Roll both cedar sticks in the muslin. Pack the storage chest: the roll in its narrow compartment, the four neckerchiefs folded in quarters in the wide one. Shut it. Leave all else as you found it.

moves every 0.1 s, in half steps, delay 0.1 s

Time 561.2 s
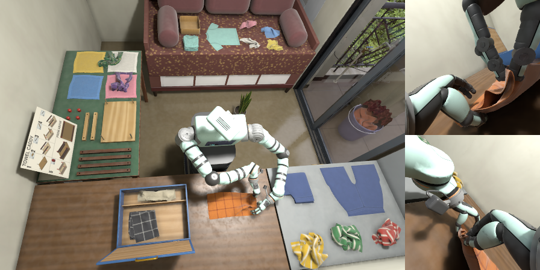C563 R621876331505597477522476405000t511533605i515543605m504541605e542827344 L620890310437576488540546579044t513489605i518432605m503432605e676861403

R495506510492500498500 L498490496
R497510512490500497500e508502506 L498488492
R497512514490502497500 L496488492
R495512514490502497500 L496486492
R495512514490502497500 L498488494
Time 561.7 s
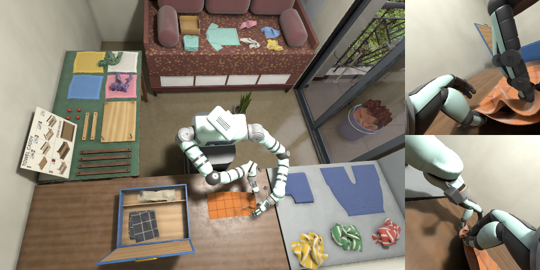C563 R621880334508595469521468408000t511533605i515543605m504541605e543828345 L620887308437576488540546579044t513489605i518432605m503432605e676860401

R497508512492502498500 L498490494
R497504510494500500500 L496490496
R498502506496500500500
R498500504 L498494500
hold
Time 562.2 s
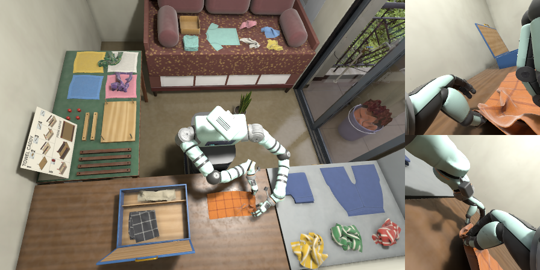C563 R621882335508593464520463409000t511533605i515543605m504541605e545830346 L620886306437576488540546579044t513489605i518432605m503432605e676859399

hold
Lt500499500i500501500m500501500
L492498506t500494500i500505500m500505500
L487500509
L485502511i500505500m500505500
L485502511t500496500i500505500m500505500
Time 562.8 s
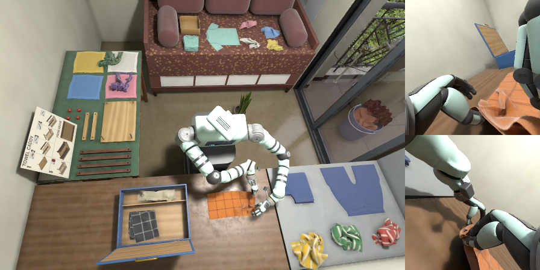C563 R621882335508593464520463409000t511533605i515543605m504541605e545830347 L619887307437576488540546579036t513484605i518436605m503437605e676860400

L491500510t500496500i500505500m500505500
L498500508t500496500i500505500m500506500
R498498502 L502500506t500495500i500505500m500506500
L502498506t500495500i500505500m500506500
L500498506t500495500i500505500m500506500
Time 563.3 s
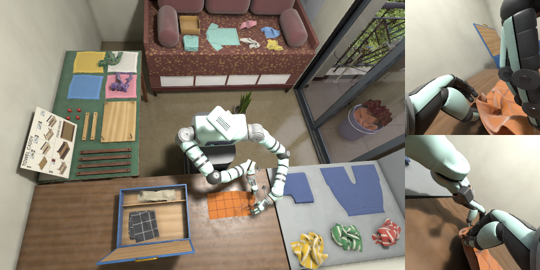C563 R621882335508593464520463409000t511533605i515543605m504541605e545830347 L618888309437576488540546579024t513480605i518443605m503444606e676860401

L500500506t500495500i500505500m500506500
L500500508t500495500i500505500m500506500
L500500508t500495500i500505500m500506500
L502500506t499495500i500505500m500506500
L502498506t499495500i500505500m500506500
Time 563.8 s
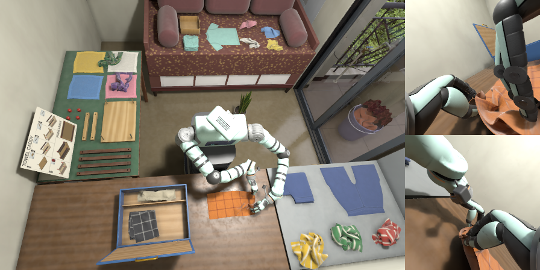C563 R621882335508593464520463409000t511533605i515543605m504541605e545830347 L618889310437576488540546579008t513472605i518450605m503453606e677860403

L500498506t500494500i500506500m500506500
L500500506t500494499i500506499m500506499
Lt500493499i500507498
Li499504499m501503499
Lt501490497i499506498m501505498
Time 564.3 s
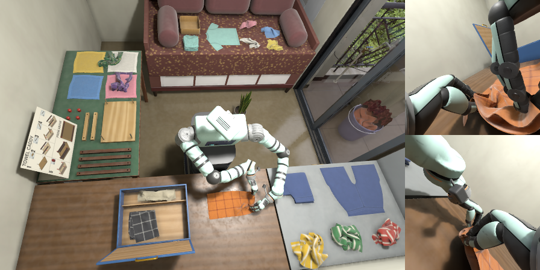C563 R621882335508593464520463409000t511533605i515543605m504541605e545830347 L619889311437576488540546579000t513468605i519456606m502459607e677861404

Lt501484494i498511496m501508496
Lt502480492i498514494m501509495
Lt502480492
hold
hold
